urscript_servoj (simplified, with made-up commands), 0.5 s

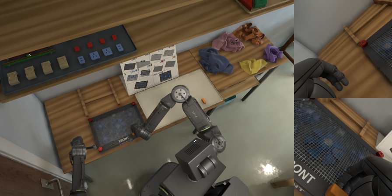R joints 113 12 -124 116 68 -68 129, 454 -6 59, -9 11 -99, 94 -32 -12, 11, tips 13 28 104, 20 52 105, 5 52 105, -9 36 47, -18 35 43. L joints 112 56 -120 94 85 -44 27, 598 280 126, -1 0 -100, -97 26 1, 38, tips 13 -14 104, 20 -64 105, 5 -65 105, -8 -34 56, -18 -33 50. Torso joints 603. Base. Camera 126 281 1362, 31 -35 -88, -70 -71 4
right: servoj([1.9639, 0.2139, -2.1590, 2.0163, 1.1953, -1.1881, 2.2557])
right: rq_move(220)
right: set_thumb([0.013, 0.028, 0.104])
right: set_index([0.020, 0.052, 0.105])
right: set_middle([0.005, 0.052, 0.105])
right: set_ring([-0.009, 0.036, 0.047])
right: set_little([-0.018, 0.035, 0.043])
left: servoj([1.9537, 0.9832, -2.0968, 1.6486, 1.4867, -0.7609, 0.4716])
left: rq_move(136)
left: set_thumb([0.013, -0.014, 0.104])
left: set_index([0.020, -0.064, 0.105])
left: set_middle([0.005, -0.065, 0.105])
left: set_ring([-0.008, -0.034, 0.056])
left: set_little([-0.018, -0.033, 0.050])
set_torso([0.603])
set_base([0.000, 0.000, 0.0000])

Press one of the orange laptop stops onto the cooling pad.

right: servoj([1.9587, 0.2221, -2.1627, 2.0077, 1.2010, -1.1847, 2.2361])
right: rq_move(255)
right: set_thumb([0.014, 0.045, 0.098])
right: set_index([0.019, 0.043, 0.102])
right: set_middle([0.005, 0.044, 0.101])
right: set_little([-0.018, 0.034, 0.043])
left: rq_move(137)
left: set_thumb([0.013, -0.015, 0.104])
left: set_index([0.020, -0.065, 0.105])
left: set_little([-0.017, -0.033, 0.049])
set_base([0.000, 0.000, -0.0001])
